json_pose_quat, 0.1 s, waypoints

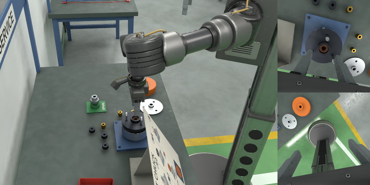R 300 -101 410, 0 0 -100, 0 -100 0, 110. L 392 350 152, 0 0 -100, 43 -90 0, 51. Base. Camera 130 1256 957, 21 -76 -61, -96 -29 3
{"right": {"position": [0.300, -0.101, 0.410], "rotation": [0.000, -1.000, 0.000, 0.000], "gripper": 0.110}, "left": {"position": [0.392, 0.350, 0.152], "rotation": [0.000, -0.975, -0.221, 0.000], "gripper": 0.051}, "base": [0.000, 0.000, 0.000]}

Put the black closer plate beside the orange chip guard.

{"left": {"position": [0.392, 0.350, 0.108], "rotation": [0.000, -0.976, -0.218, 0.001]}}
